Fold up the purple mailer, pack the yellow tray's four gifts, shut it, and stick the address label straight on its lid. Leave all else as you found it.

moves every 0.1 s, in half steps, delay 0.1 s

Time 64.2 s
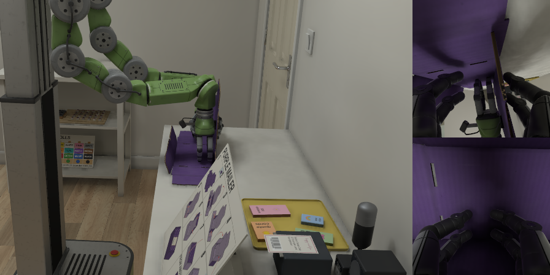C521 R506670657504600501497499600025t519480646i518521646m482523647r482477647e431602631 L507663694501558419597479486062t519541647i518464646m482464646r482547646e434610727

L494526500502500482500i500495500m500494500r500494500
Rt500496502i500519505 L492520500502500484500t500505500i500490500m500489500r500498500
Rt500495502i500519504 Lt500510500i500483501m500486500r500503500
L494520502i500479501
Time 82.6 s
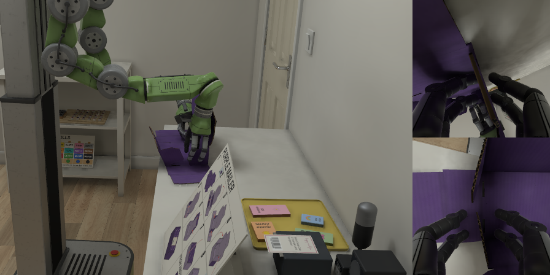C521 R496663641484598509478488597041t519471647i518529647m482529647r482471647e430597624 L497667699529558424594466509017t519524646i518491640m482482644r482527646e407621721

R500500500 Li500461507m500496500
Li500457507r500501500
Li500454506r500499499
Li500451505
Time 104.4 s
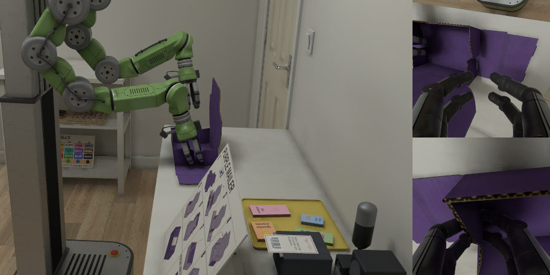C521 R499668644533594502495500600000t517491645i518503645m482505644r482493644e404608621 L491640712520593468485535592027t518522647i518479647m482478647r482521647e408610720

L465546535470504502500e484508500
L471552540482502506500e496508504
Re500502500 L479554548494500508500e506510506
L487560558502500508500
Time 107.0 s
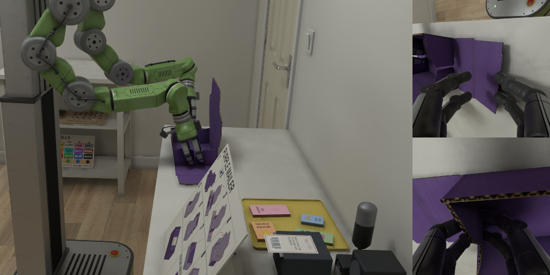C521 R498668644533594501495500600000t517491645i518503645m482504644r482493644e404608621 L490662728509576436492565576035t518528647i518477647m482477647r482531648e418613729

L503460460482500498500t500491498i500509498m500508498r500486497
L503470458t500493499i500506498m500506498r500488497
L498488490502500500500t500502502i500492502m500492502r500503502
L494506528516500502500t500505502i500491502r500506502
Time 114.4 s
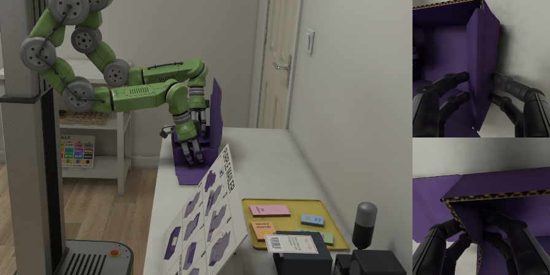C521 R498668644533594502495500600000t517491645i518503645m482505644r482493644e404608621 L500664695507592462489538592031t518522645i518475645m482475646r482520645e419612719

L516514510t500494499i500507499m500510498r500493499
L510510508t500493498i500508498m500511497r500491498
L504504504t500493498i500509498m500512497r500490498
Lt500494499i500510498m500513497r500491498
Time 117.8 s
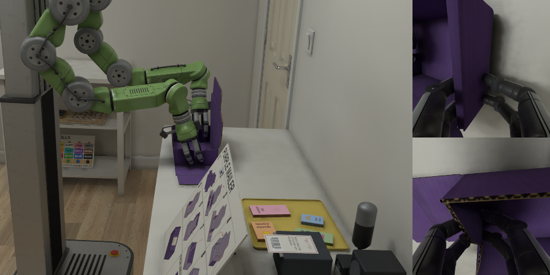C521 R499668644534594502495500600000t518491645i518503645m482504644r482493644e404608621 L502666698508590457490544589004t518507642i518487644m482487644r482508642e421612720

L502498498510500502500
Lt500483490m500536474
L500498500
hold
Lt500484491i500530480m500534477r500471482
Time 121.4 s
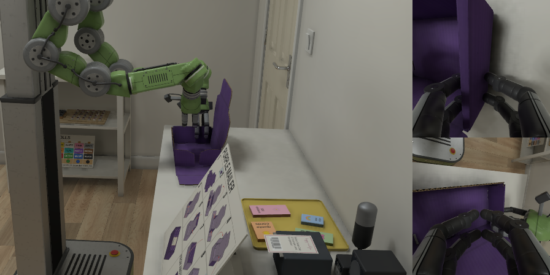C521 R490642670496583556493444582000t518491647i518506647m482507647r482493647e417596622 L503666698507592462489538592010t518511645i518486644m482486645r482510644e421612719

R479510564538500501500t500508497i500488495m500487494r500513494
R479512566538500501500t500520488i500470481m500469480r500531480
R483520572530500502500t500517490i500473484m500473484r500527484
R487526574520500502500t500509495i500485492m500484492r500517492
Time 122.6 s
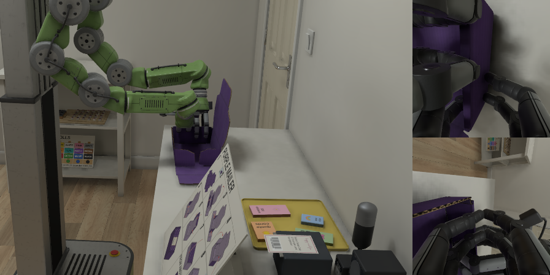C521 R485654696495556582495417556000t519500642i518509647m482511648r482502642e416605624 L502666698507592462489538592009t518511645i518487644m482487644r482510645e421612719

R496544498t499521485
Rm500446458r500531474
Rt499517487i500449460m500445457
hold
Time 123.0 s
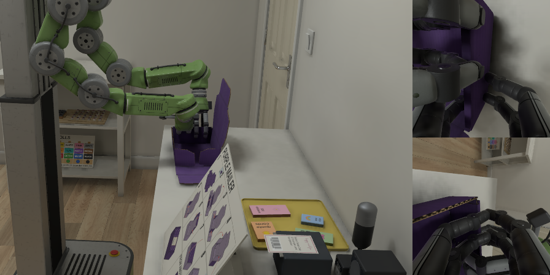C521 R485656695496556583495417556000t519506639i518511647m482515649r482508639e416605624 L502666698507592462489538592009t518511645i518487644m482487645r482510645e422612719

Rt499516488m500444455r500528476
Rt499514490i500446457r500526479
R496522500t500512493m500443456r500524483 L502500500500500500500
R496500502 L502502498510500502500
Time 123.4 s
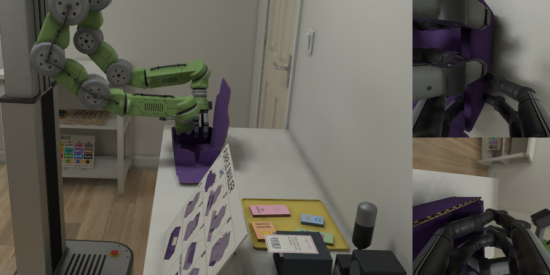C521 R485657695495556582495417556000t519511635i518513649m482516650r482512634e416606624 L502666698507592462490538592009t518511645i518487644m482487645r482510645e421612719

R496474502i500446457m500444457r500523484 L502504496520500504500
R496454500498498500500t500505497i500454468m500452467r500515491 L500506494524500504500
R500442492496500498500t500492503i500477487m500474486r500495504 L496506494526500502500
R504454468486500498500t500481508i500498496m500495496r500477511 L494508492526500502500r500497499
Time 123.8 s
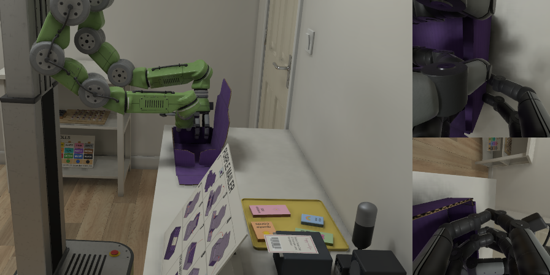C521 R485652695494558582495418557000t519507639i518512650m482516650r482511636e415604624 L503667698505596473489527596008t518510644i518487644m482486644r482509644e423612718

R511468444474500498500t500481507i500503497m500499496r500476510 L494510492526502504500
R517476430466500499500t500484507m500501498 L496510494526502506500
R519480428464500499500r500492502 L496512494524500504500
R519480426464498497500 L498514496516500502500
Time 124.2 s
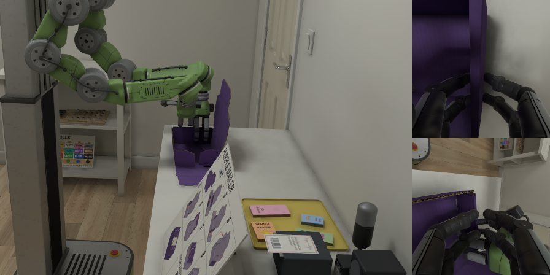C521 R487645685496570571495429570008t519488646i518512646m482513646r482489646e415600623 L502668697503600492490508599007t518510644i518487644m482487644r482509644e425611715

R517480428464498497500 L496518498r500496499
R517480428464500499500 L496516500502500502500
R517482426466500499500 L496516500
R519490414 L498518500
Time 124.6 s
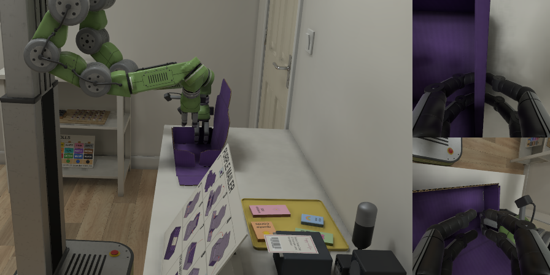C521 R491641669497586551493449586012t519486647i518514646m482514647r482486646e417595623 L502670697502600499490501599007t518510644i518487643m482488644r482509644e425611713

R518500402496500500500 L498518500
R518506396504500502500 L496516500m500503499r500495498
R518510396506500502500 Li500500501
R518512396506500500500 L496516502t500498499i500499502m500502500
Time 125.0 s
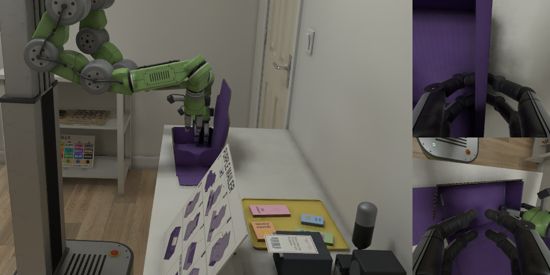C521 R495640649497589546493454588012t519486647i518514646m482514647r482486646e420593620 L502671696503600499490501599007t518511645i518488642m482488643r482510644e426611713

R516514396506500498500
R514522398508500496500 Li500500501m500503500r500495498
R515526406508500492500
R509520440504500492500
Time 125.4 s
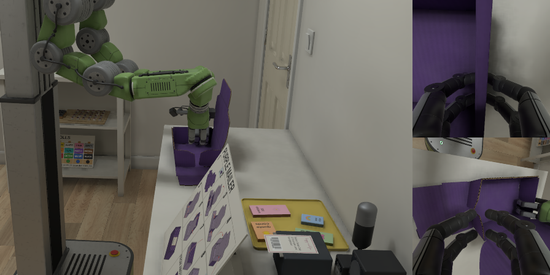C521 R498643627498586552492448585012t519486647i518514646m482514647r482486646e425593613 L503671696502600499490501599007t518511644i518488642m482488643r482510644e426611713

R504508478
Lm500502500
hold
hold
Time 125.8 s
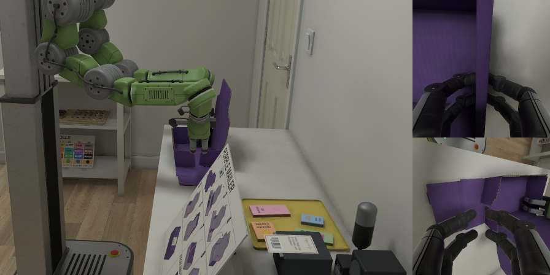C521 R499646619501584554490447584012t519486647i518514646m482514647r482486646e426594611 L503671696503600499490501599007t518511644i518488642m482489643r482510644e426611713

hold
R472512526486500500500t500502499i500498499m500498499r500502499
R447528551474500500500t500507497i500492497m500491496r500508497
R447548553476500500500t500503499i500498499m500497499r500503499
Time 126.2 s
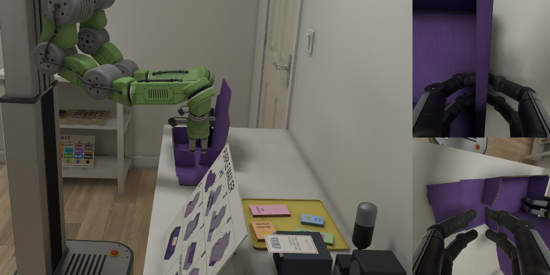C521 R497647620501587550491450586011t519486647i518513646m482514647r482486646e423595612 L503671696502600499490501599007t518511644i518488642m482489643r482510644e426611713

R469562542t500506498i500491497m500490497r500509497
R493568536504500502500t500510495i500485493m500485493r500515493
R511558540516500502500t500497502i500504502m500505502r500496502
R515536548526498502500m500507503
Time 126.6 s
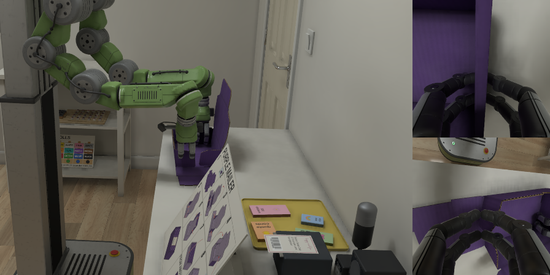C521 R490659630501591542491458591000t519493644i518505643m482505644r482494644e414601617 L503671696503600499490501599007t518511644i518488642m482488643r482510644e426611713

R511514556530498502500
R499502560526500502500i500506502
R485500558518500502500i500505502 Lr500495499
R471502548i500505502
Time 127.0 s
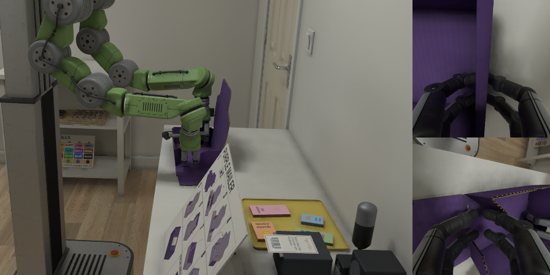C521 R492664642498581558491442581007t519488647i518511646m482512647r482488646e418603617 L503671696503600499490501599007t518511644i518488642m482489643r482510644e426611713

R463502537
R472502518
R494498506498500500500
R524478504i500501500
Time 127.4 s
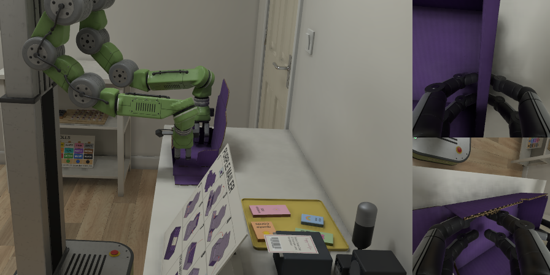C521 R486664649498579561491439579010t519488647i518514647m482512647r482488646e411604619 L503671696503600499490501599006t518511644i518489642m482488643r482510644e426611713

R546454505500500500500
R546428501
R532418492t500497500m500503500r500497501
R520432468498500500500t500492500i500506500m500508500r500492501
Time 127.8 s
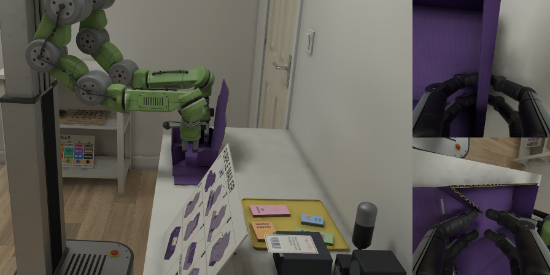C521 R493655650498580560491440579011t519488647i518515647m482512647r482488646e417600618 L503671696503600499490501599006t518511644i518489642m482488643r482510644e426611713

R517456444496500498500t500490500i500508499m500510500r500490500
R517480422494500498500
R517498408492500498500
R514508402492500498500i500502500
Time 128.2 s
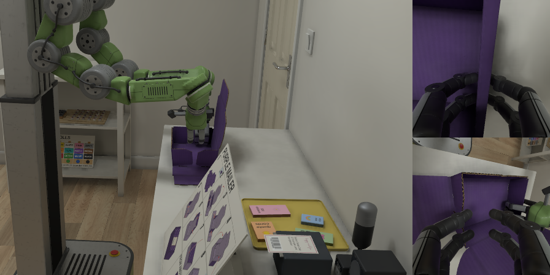C521 R497645639500581558491442581027t519478647i518521647m482521647r482479647e422596616 L503671696503600499490501599006t518511644i518489642m482488643r482510644e426611713

R515516404492500498500r500499500
R515530410492500502500
R515542416492500504500
R515556422490500506500
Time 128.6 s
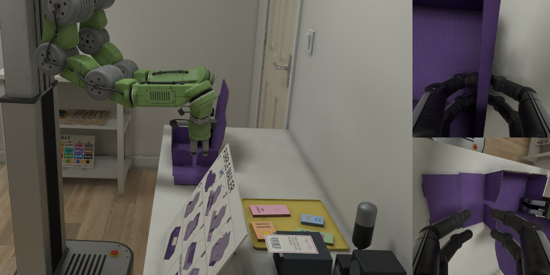C521 R500648618500584554490446584029t519477647i518523646m482523647r482477647e428595610 L503671696503600499490501599006t518511644i518489642m482488643r482510644e426611713

R513560430492500506500
R507540458494502504500
R502514486
hold
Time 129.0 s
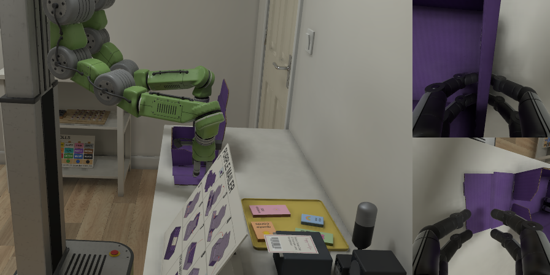C521 R503659604496586551493449585029t519477647i518523646m482523647r482477647e435596604 L503671696502600499490501599006t518511644i518489642m482488643r482510644e426611713

hold
hold
hold
R490522504498502500500
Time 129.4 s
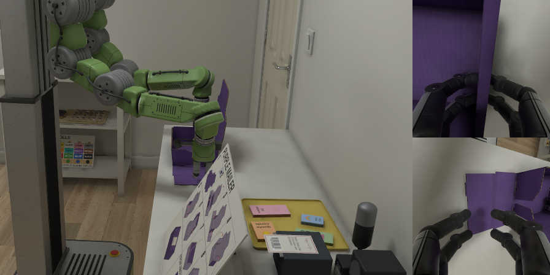C521 R503659604497586550493450586029t519477647i518523646m482523647r482477647e435597604 L503671696503600499490501599006t518511644i518489642m482488643r482510644e426611713

R480542506498504500500
R480544510498506500500
R484532514
R490518520498502498500
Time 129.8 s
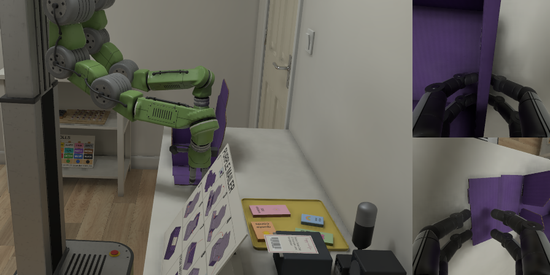C521 R500666605498587549496451587029t519477647i518523646m482523647r482477647e432600605 L503671696503600499490501599006t518511644i518489642m482488643r482510644e426611713

R496506522500502500500
R500486514512500500500
R498472508526500502500
R498462508532500501500t499502499r500505499
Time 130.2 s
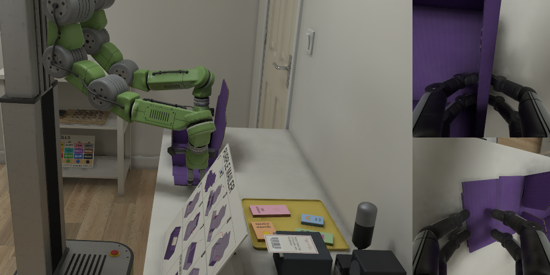C521 R499667608499586551496449586031t519475647i518523646m482523647r482473647e430601606 L503671696503600499490501599006t518511644i518489642m482488643r482510644e426611713

R500460512532500501500r500507499
R498458522530500502500t499505498r500509498
R498458530526500502500t500507498i500494498m500493498r500510497e506488494
R497462542518498502500t500509498i500490497m500490497r500513497
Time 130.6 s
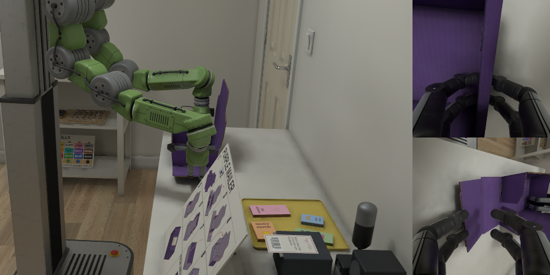C521 R499658609498574568497432574032t518474647i518523646m482523647r482471647e433596602 L503671696502600500490501599006t518512644i518490642m482489643r482510644e426611713

R497470540t500507498i500490497m500490497r500511497
R498486508498500500500t500498501i500505501m500506501r500498501
R502504468484500498500i500508503r500495502
R503528454476500498500
